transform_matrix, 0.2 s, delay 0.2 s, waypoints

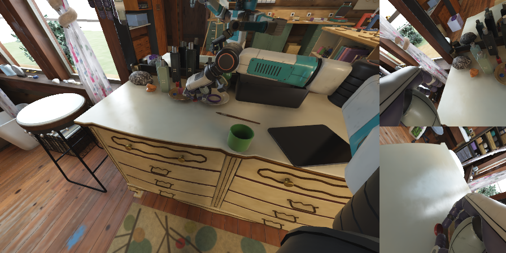R 561 -324 949, 24 -20 -95, 66 75 0, 0, tips 18 34 104, 19 61 105, 7 33 76, -8 30 69, -17 31 62. L 577 -105 1238, 0 0 -100, -100 0 0, 93, tips 15 10 122, 21 -103 119, 4 -105 123, -13 -106 119, -28 -102 98. Camera 131 -42 1263, 63 -37 -68, -51 -86 0
right matrix: -0.715 0.658 0.237 0.561 0.626 0.753 -0.201 -0.324 -0.311 0.005 -0.950 0.949; gripper: 0.000; thumb: 0.018 0.034 0.104; index: 0.019 0.061 0.105; middle: 0.007 0.033 0.076; ring: -0.008 0.030 0.069; little: -0.017 0.031 0.062
left matrix: 0.000 -1.000 -0.003 0.577 -1.000 0.000 0.001 -0.105 -0.001 0.003 -1.000 1.238; gripper: 0.093; thumb: 0.015 0.010 0.122; index: 0.021 -0.103 0.119; middle: 0.004 -0.105 0.123; ring: -0.013 -0.106 0.119; little: -0.028 -0.102 0.098

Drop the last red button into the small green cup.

right matrix: -0.732 0.657 0.180 0.466 0.641 0.754 -0.148 -0.334 -0.233 0.007 -0.972 0.956; thumb: 0.018 0.038 0.102; index: 0.019 0.056 0.102; middle: 0.007 0.033 0.073; ring: -0.008 0.030 0.065; little: -0.016 0.031 0.060
left matrix: 0.000 -1.000 -0.001 0.578 -1.000 0.000 0.000 -0.105 0.000 0.001 -1.000 1.238
